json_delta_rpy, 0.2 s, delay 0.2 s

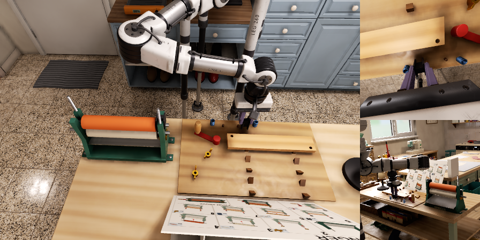R 502 233 54, 1 0 -100, 38 -92 0, 24. Base. Camera 1031 214 707, -55 -25 -80, -38 92 -2

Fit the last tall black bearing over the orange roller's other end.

{"arm": {"position": {"x": 11.4, "y": -18.8, "z": 38.8}, "grip": 0.15}}
